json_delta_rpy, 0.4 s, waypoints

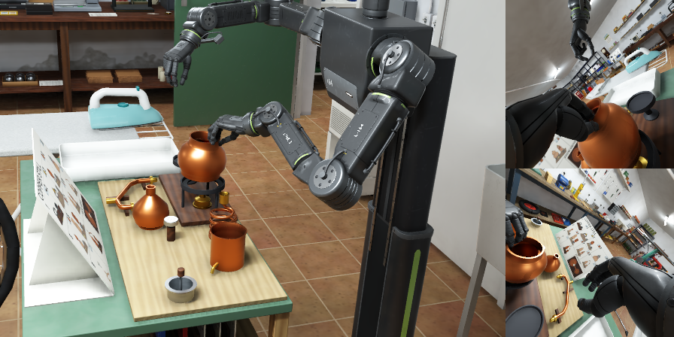R 471 -343 343, 8 5 -100, 82 57 9, 20, tips 13 23 104, 20 56 105, 5 55 105, -8 34 56, -18 33 50. L 400 -142 229, 35 -36 -87, -61 62 -50, 0, tips 14 -35 103, 17 -47 106, 3 -45 105, -10 -49 102, -24 -42 92. Base. Camera 870 1462 856, -31 -87 -39, -95 31 6

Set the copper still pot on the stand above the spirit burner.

{"right": {"position": {"x": -0.3, "y": 0.1, "z": 0.1}, "grip": 0.25, "thumb": {"thumb_x": 0.0, "thumb_y": 0.3, "thumb_z": 0.0}, "index": {"index_x": 0.0, "index_y": -0.1, "index_z": 0.0}, "middle": {"middle_x": 0.0, "middle_y": -0.4, "middle_z": -0.1}, "ring": {"ring_x": -0.1, "ring_y": -0.1, "ring_z": 0.0}, "little": {"little_x": 0.3, "little_y": 0.0, "little_z": 0.1}}, "left": {"position": {"x": -0.2, "y": -1.8, "z": -1.1}, "rotation": {"roll": 3.4, "pitch": 3.1, "yaw": 0.1}, "thumb": {"thumb_x": 2.4, "thumb_y": -35.1, "thumb_z": -24.0}, "index": {"index_x": -2.2, "index_y": 27.9, "index_z": -16.9}, "middle": {"middle_x": 1.0, "middle_y": 11.9, "middle_z": -7.4}, "ring": {"ring_x": 0.8, "ring_y": 3.4, "ring_z": -1.2}, "little": {"little_x": 0.1, "little_y": 0.0, "little_z": 0.0}}, "base": {"forward": 0.0, "left": -0.1, "turn_left": 0.0}}
